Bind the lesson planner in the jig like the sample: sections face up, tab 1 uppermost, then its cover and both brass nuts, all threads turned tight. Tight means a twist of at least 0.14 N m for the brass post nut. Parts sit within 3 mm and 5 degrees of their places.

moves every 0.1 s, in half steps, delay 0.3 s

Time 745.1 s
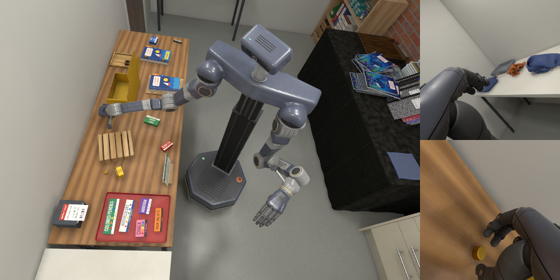C557 R378826484506591540402498519037t515522624i525578626m506571625r490541565l478540559e478765470 L588751315460582459557557558096t515512623i521394624m504394625r487393622l472396602e613782397

R503494505475542512500
R503494505475540513500
R505494505477536512500
R505496505482530509500
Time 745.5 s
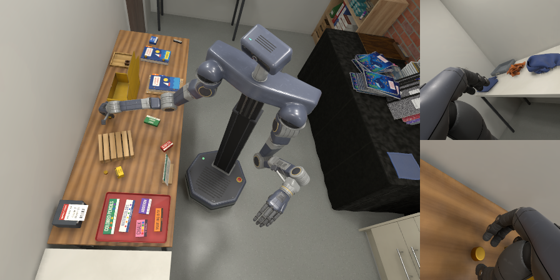C557 R378825484507597522411496545034t515522624i524572625m506571625r490540566l479539559e476764469 L588751315460582459557557558096t515512623i521394624m504394625r487393622l472396602e613782397

R503496505489522506500
R502498502491514504500
hold
hold
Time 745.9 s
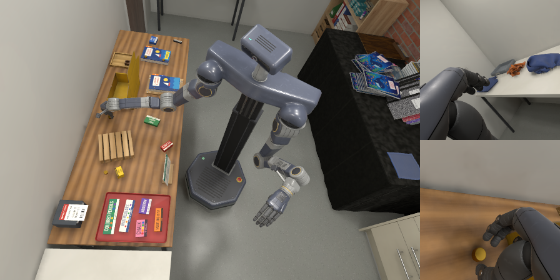C557 R378825484502600504427499568034t515522624i524572625m506571625r490540566l479539559e476764469 L588751315460582459557557558096t515512623i521394624m504394625r487393622l472396602e613782397

hold
R504508503
R503520505
R501524504
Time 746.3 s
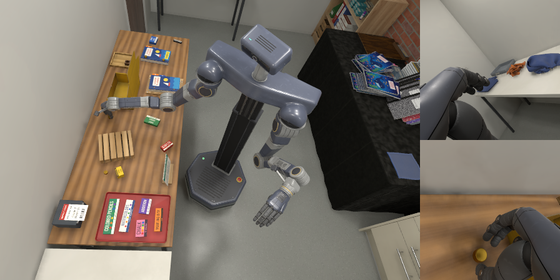C557 R378825484500600499431500573034t515522624i524572625m506571625r490540566l479539559e475764468 L588751315460582459557557558096t515512623i521394624m504394625r487393622l472396602e613782397

R499520504
R500510502
hold
hold
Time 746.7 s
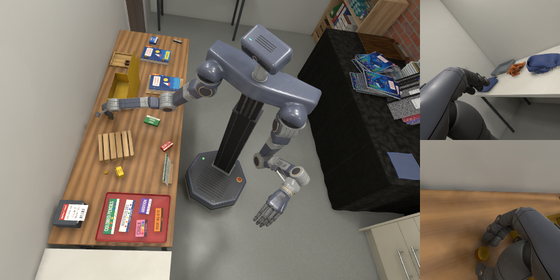C557 R378829485500600500431500572034t515522624i524572625m506571625r490540566l479539559e475763468 L588751315460582459557557558096t515512623i521394624m504394625r487393622l472396602e613782397

Rt501500500
Rt501504500i500497500m500496500
Rt501512500i500489500m500489500
hold
Rt501504499i500499500m500499500
Rt501511497i499498499m500497498r500500498l500500499
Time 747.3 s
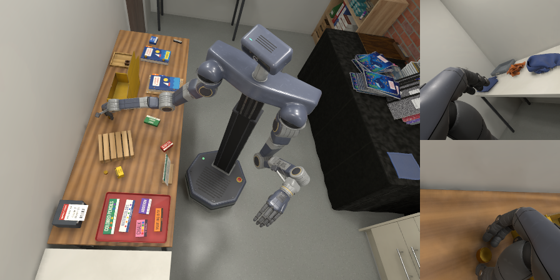C557 R378829485500600500431500573033t514522624i524571625m506570625r490540566l479539559e474762468 L588752315460582459557557558096t515512623i521394624m504394625r487393622l472396602e613782397

Rt501516495i499495498m500494497r500500497l500500497
Rt501516496l501500497
Rt501512497i499493499m500493498r500500497
Rr500500497l501501498
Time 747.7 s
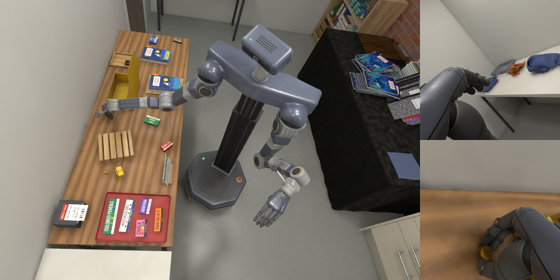C557 R378829485500600499431500572018t515530624i523563625m506563625r490540566l479539559e474762468 L589752315460582459557557559096t515512623i521394624m504394625r487393622l472396602e613782397

Rl501500498
Ri499494498r500500497l500500498
R506500499l500500498
R509482498500498498500
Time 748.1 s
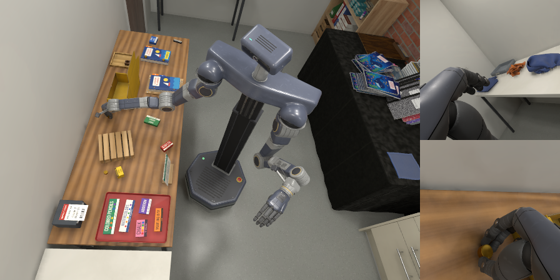C557 R377829485500600500431500573014t515533624i523562625m506561625r490540562l479539556e474762468 L588751315460582459557557558096t515512623i521394624m504394625r487393622l472396602e613782397

R511462494500492500500r500501498l500501498
R520460483500480502500
R534474470500468500500
R545480458500454500500t502513496r500501498l500501499e561538512
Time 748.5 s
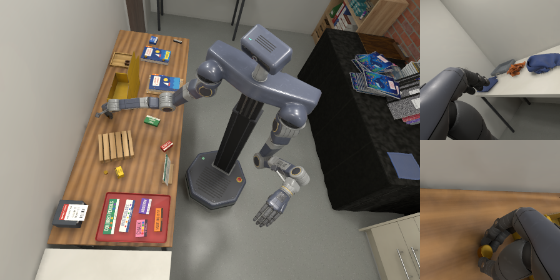C557 R378828485500600500431500572014t515532624i523562625m506561625r490540559l479540553e475763468 L588751315460582459557557558096t515512623i521394624m504394625r487393622l472396602e613782397

R553482449498442500500
R560482440498434500500
R568478434498426500500r499502499
R573476431498420500500
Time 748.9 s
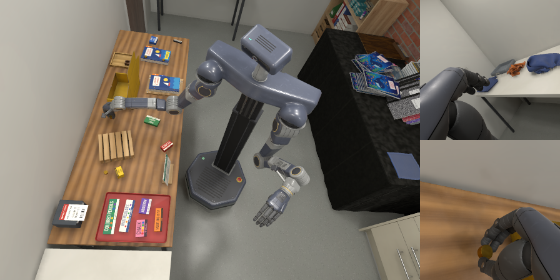C557 R384822479500600500416500554014t515533624i523562625m506561625r490541557l478541552e486771470 L588751315460582459557557558096t515512623i521394624m504394625r487393622l472396602e613782397

R573476429498418500500
R575476427498418500500
R575478427498418500500
R575480429498418500500
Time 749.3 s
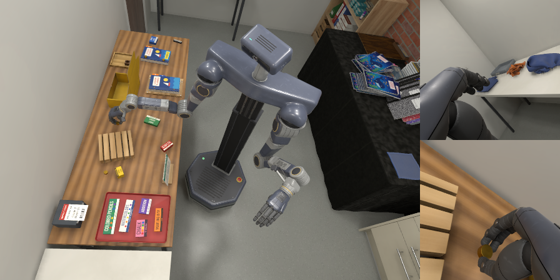C557 R398818465500600500400500503014t515533624i523562625m506561625r490543556l478541551e502778470 L588751315460582459557557558096t515512623i521394624m504394625r487393622l472396602e613782397

R577484431498420500500
R578488432498422500500
R580490432498422500500
R580492434498424498500
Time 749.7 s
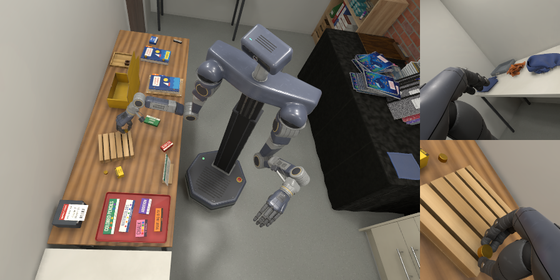C557 R414813449500600500416500445014t515533624i523562625m506561625r490543556l478541551e510780469 L588751315460582459557557558096t515512623i521394624m504394625r487393622l472396602e613782397

R578494436500426498500
R568494442500434498500
R561496451498444498500
R550496463498454498500
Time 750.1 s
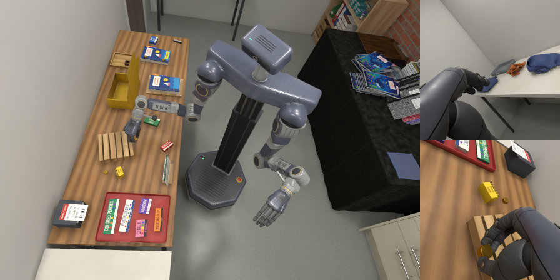C557 R431811434499600500460499408014t515533624i523562625m506561625r490543556l478541551e512781467 L588751315460582459557557558096t515512623i521394624m504394625r487393622l472396602e613782397

R541498469500462500500
R527498479500474500500
R519498485500482498500
hold
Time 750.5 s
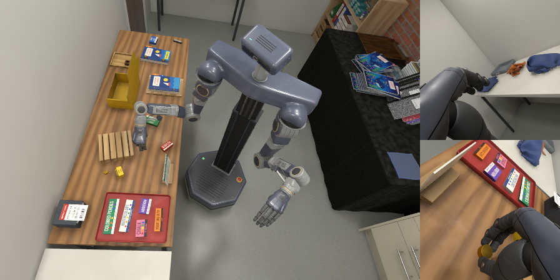C557 R444810422500600500503500400014t515533624i523562625m506561625r490543556l478541551e511780467 L588752315460582459557557558096t515512623i521394624m504394625r487393622l472396602e613782397

hold
hold
hold
hold
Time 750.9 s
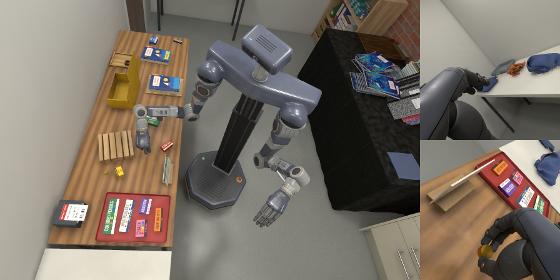C557 R449810418500600500517500402014t515533624i523562625m506561625r490543556l478541551e509780467 L588752315460582459557557558096t515512623i521394624m504394625r487393622l472396602e613782397

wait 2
Rt501512496m500495498 B499498497
B495494489
B489488476
R499500506 B483482464
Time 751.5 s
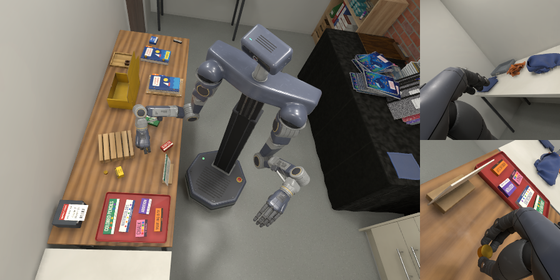C557 R448810419500600500517500401014t515533624i523562625m506561625r490543556l478541551e509780467 L588752315460582459557557558096t515512623i521394624m504394625r487393622l472396602e613782397

B478476453
B473471444
B469467436
B466464430
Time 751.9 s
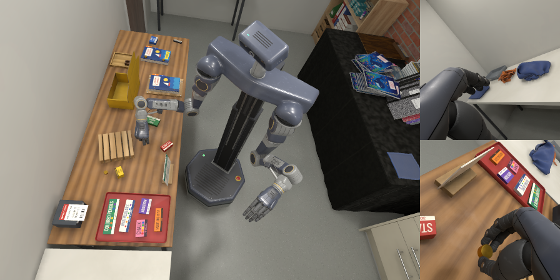C557 R444810437500600500509500400014t515533624i524562625m506561625r490543556l478541551e509780478 L575752322457582463562557554096t515512623i521394624m504394625r487393622l472396602e608782401

B464463425
B463463423
B463463424
B465463427
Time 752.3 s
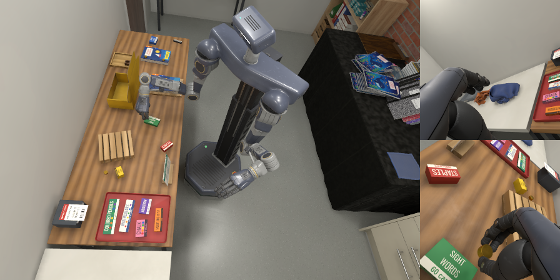C557 R440810484500600500489500401014t515533624i524562625m506561625r490543556l478541551e511780509 L545752345450582472572557540096t515512623i521394624m504394625r487393622l472396602e594782415

B467465431
B470469437
B474473446
B479478456
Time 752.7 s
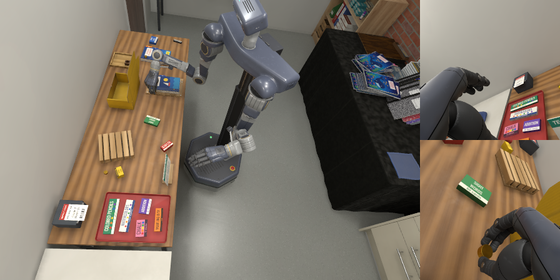C557 R447810538500600500466500406014t515533624i524562625m506561625r490543556l478541551e522780546 L518751378445582484579557523096t515512623i521394624m504394625r487393622l472396602e581782435

B485483466
B490489478
B496495491
hold
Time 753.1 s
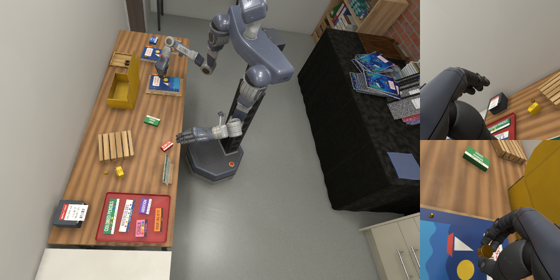C557 R459810572500600499452500412014t515533624i524562625m506561625r490543556l478541551e535780570 L504751404443582492581557510096t515512623i521394624m504394625r487393622l472396602e575782451

hold
hold
hold
hold
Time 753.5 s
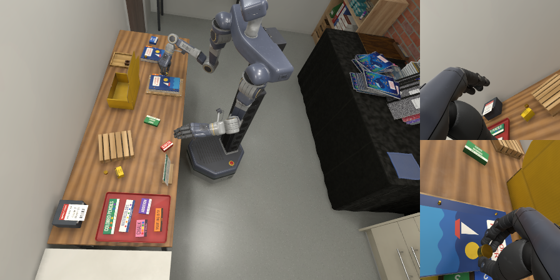C557 R461810577500600500450500413014t515533624i524562625m506561625r490543556l478541551e539780576 L502752408443582494582557508096t515512623i521394624m504394625r487393622l472396602e574782455

hold
hold
hold
hold
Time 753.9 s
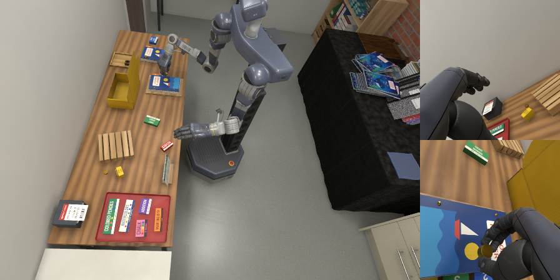C557 R461810577500600500450500413014t515533624i524562625m506561625r490543556l478541551e539780576 L502751408443582494582557508096t515512623i521394624m504394625r487393622l472396602e574782455

R496498491500492500500
R489498482500482500500
R481500472500470500500
R475502461500460502500
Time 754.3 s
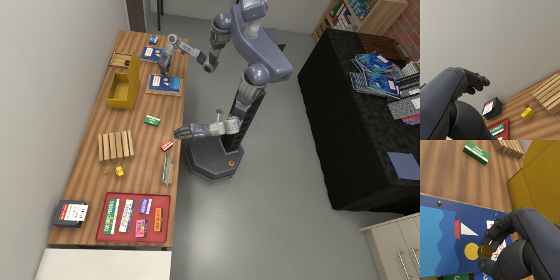C557 R461810577500600500450500413014t515533624i524562625m506561625r490543556l478541551e539780576 L502752408443582494582557508096t515512623i521394624m504394625r487393622l472396602e574782455

R467502451500450502500
R460500443500442502500
R459500441500440500500
R462500444500442500500
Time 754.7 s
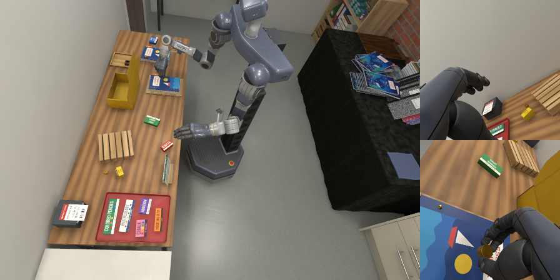C557 R456810570500600500474500403014t515533624i524562625m506561625r490543556l478541551e533778582 L502751408443582494582557508096t515512623i521394624m504394625r487393622l472396602e574782455

R468500453500450502500
R475498462498460502500
R483498474498472502500t500511497i499493498
R489498484500482502500
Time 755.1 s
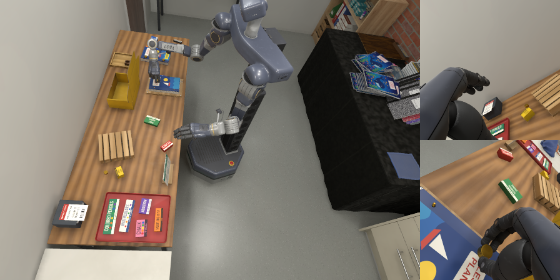C557 R446811557500600501518500402014t515533624i524562625m506561625r490543556l478541551e515770588 L502752408443582494582557508096t515512623i521394624m504394625r487393622l472396602e574782455

hold
R501498496500498500500
hold
R502498500
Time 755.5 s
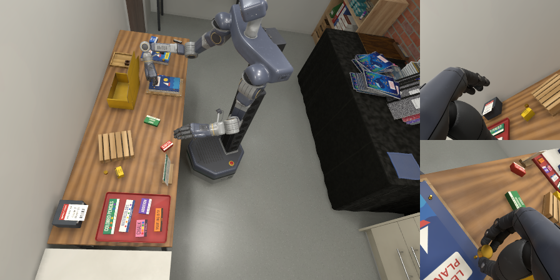C557 R442811552500600500537500407014t515532624i524562625m506561625r490543556l478541551e504764587 L502752408443582494582557508096t515512623i521394624m504394625r487393622l472396602e574782455

R502502502
R502518500
R500532500
R500530500
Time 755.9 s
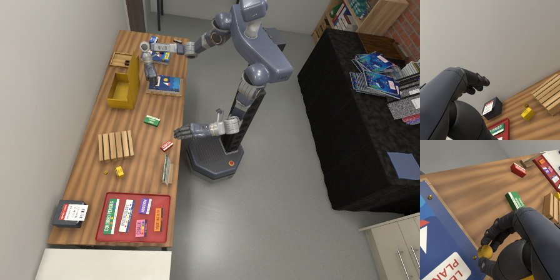C557 R442811552500600500537500407014t514532624i524561625m506561625r490543556l478541551e504764587 L502752408443582494582557508096t515512623i521394624m504394625r487393622l472396602e574782455

R500524498t502512497i499494498
R502518498
R502514500
R502508500
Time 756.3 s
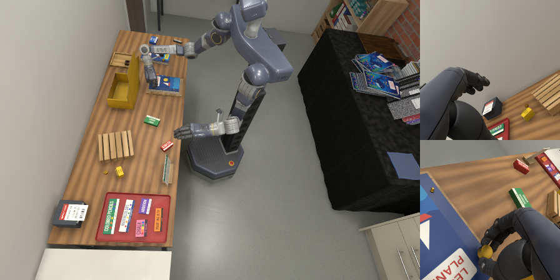C557 R442817552500600500537500407014t514532624i524561625m506561625r490543556l478541551e503764586 L502752408443582494582557508096t515512623i521394624m504394625r487393622l472396602e574782455

hold
R502504500
hold
R502500500
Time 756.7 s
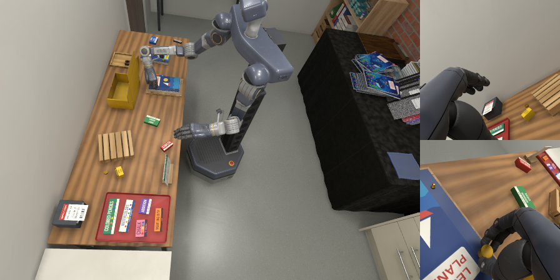C557 R442819552500600500537500407013t515533624i524561625m506560624r490543556l478541551e503765585 L502751408443582494582557508096t515512623i521394624m504394625r487393622l472396602e574782455

R502484500
R502468500e498492512
R502458500
R504462501
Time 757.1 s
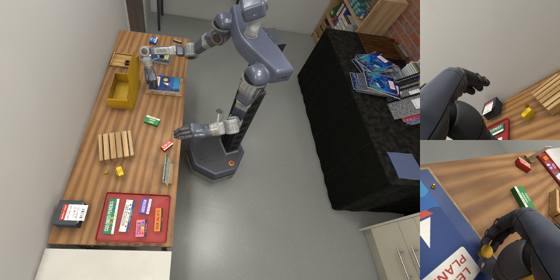C557 R442819552500600500537500407013t515533624i524562625m506560625r490543556l478541551e503765585 L502752408443582494582557508096t515512623i521394624m504394625r487393622l472396602e574782455

R502478500
R502492500
hold
hold
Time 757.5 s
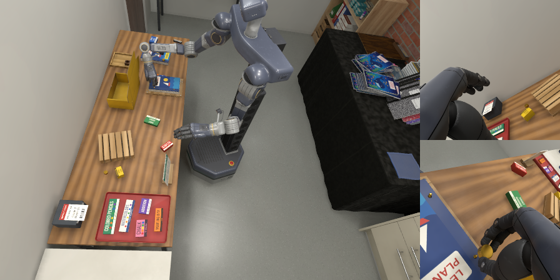C557 R442811552500600500537500407013t515533624i524562625m506560625r490543556l478541551e503764587 L502751408443582494582557508096t515512623i521394624m504394625r487393622l472396602e574782455

R500514500
R500530498
R502530498
R502524498
R502518498
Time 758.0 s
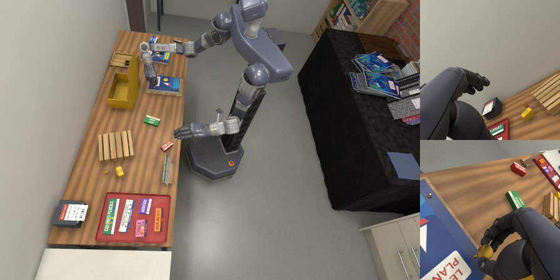C557 R442812552500600500537500407013t515533624i524562625m506560625r490543556l478541551e503763587 L502751408443582494582557508096t515512623i521394624m504394625r487393622l472396602e574782455

R502514498
R502508500t502512496
hold
hold
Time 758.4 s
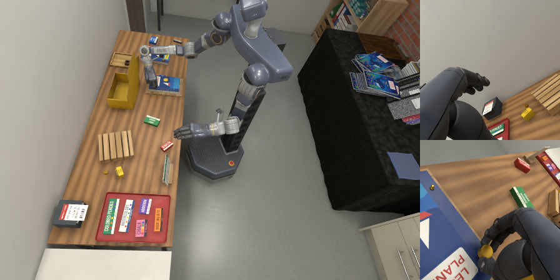C557 R442818552500600500537500407013t515533624i524562625m506560625r490543556l478541551e503764586 L502752408443582494582557508096t515512623i521394624m504394625r487393622l472396602e574782455

R502498500500518500500
R502498500500538500500
R504500501500566500500
R506500499502592500500
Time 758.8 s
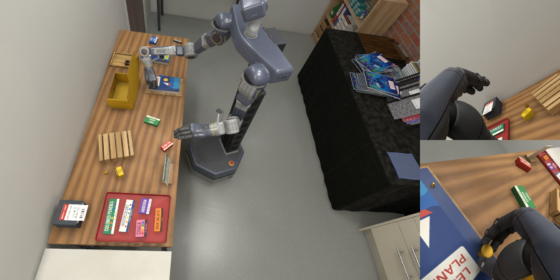C557 R442819551500600500537500407013t515533624i524562625m506561625r490543556l478541551e503764585 L502752408443582494582557508096t515512623i521394624m504394625r487393622l472396602e574782455

R504498499502604500500
R504498499500604500500
R505498497500604500500
R503498496502604500500
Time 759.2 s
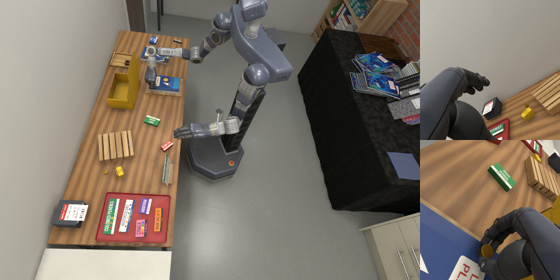C557 R442820552500600500490500400013t515533624i524562625m506561625r490543556l478541551e517773583 L502752408443582494582557508096t515512623i521394624m504394625r487393622l472396602e574782455

R503498496502602498500
R503498496502600498500
R503500496502594500500
R502500498502588500500
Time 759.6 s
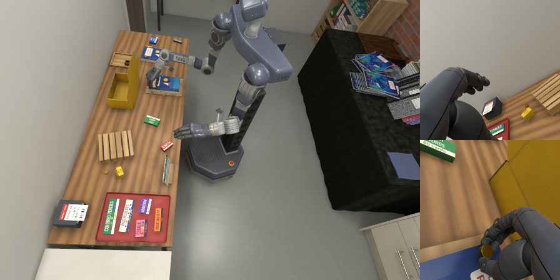C557 R442820552500600500422500437013t515533624i524561625m506561625r490543556l478541551e537781569 L502751408443582494582557508096t515512623i521394624m504394625r487393622l472396602e574782455

R502500498502584498500
R502500498502586498500t504512496
R502500500502588500500
R500500500502594500500
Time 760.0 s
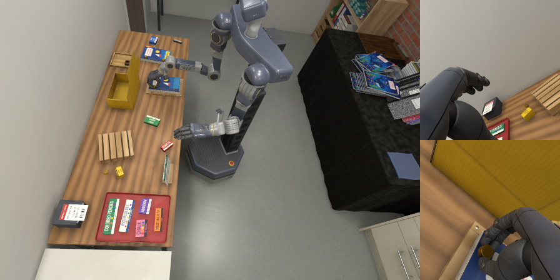C557 R443820552500600499400500503013t515533624i524562625m506561625r490543556l478541551e545782561 L502752408443582494582557508096t515512623i521394624m504394625r487393622l472396602e574782455

R500500500502602498500
R500500502502606498500
R500498502500600500500
R500498502500562500500
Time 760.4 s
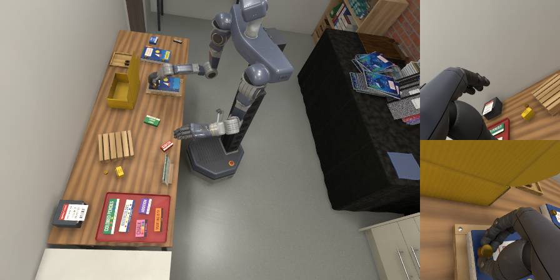C557 R443820551500600500423500564013t516533624i524562625m506560624r490543556l478541551e536782565 L502752408443582494582557508096t515512623i521394624m504394625r487393622l472396602e574782455

R502498502500522498500t501513496m500497499
hold
R502498502
hold
